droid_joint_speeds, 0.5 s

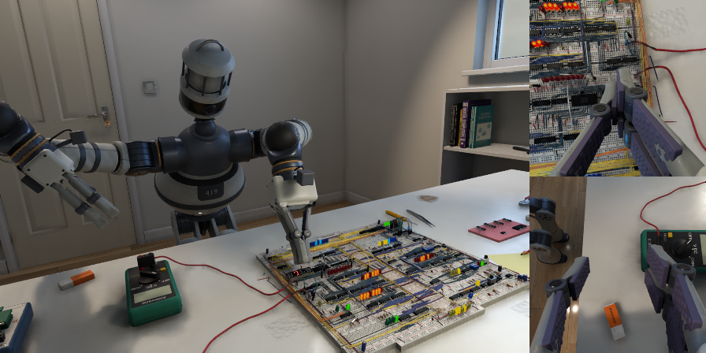R joints 145 59 86 67 132 101 -72, 475 -309 142, -1 60 -80, 100 1 0, 60. L joints 133 -1 81 38 91 67 37, 685 13 52, 49 -11 -86, -10 -99 7, 0. Torso joints 296. Camera 1175 -260 339, -89 38 -24, 40 91 -6

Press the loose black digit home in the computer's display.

[0.00, 0.00, 0.00, 0.00, 0.00, 0.00, 0.00, 0.50, -0.05, 0.27, 0.00, 0.41, -0.10, -0.32, 0.00, 1.00, 0.000]
